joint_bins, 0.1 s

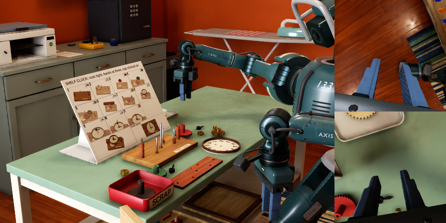R joints 113 101 -96 95 -93 106 -129, 297 -589 107, 0 0 -100, -84 -54 0, 31. L joints 107 63 -103 107 98 -90 35, 435 303 84, -1 0 -100, -15 -99 0, 31. Torso joints 253. Base. Camera 943 1066 604, -31 -90 -30, -95 32 0

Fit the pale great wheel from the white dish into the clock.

125 116 128 106 127 124 118 71 128 128 128 128 128 128 128 71 128 128 128 128
